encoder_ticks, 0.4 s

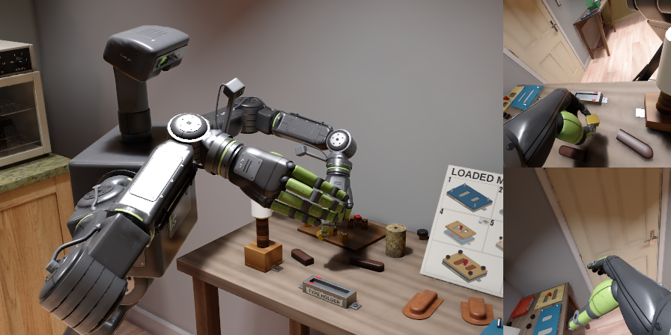R joints 106 76 -59 142 -121 98 -49, 418 -285 442, 77 35 -53, 49 -86 15, 96, tips 15 -12 123, 21 106 124, 4 106 125, -13 107 122, -28 104 102. L joints 85 75 -95 101 126 -71 -64, 376 297 112, -17 -3 -99, -11 99 -1, 6, tips 16 -33 124, 15 -63 126, 7 -45 63, -10 -42 56, -22 -41 51. Torso joints 447. Base. Camera 493 -1221 810, -18 93 -33, 98 18 -4
3251,2908,1372,3662,667,3163,1491,96,15,-12,123,21,106,124,4,106,125,-13,107,122,-28,104,102,3020,2897,971,3197,3477,1244,1323,6,16,-33,124,15,-63,126,7,-45,63,-10,-42,56,-22,-41,51,447,0,0,2048

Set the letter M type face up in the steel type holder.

3251,2908,1372,3662,667,3163,1492,96,15,-12,123,21,106,124,4,106,125,-13,107,122,-28,104,102,3008,2888,999,3270,3434,1307,1213,0,18,-51,117,18,-44,119,7,-45,63,-10,-42,56,-21,-41,52,447,0,0,2048
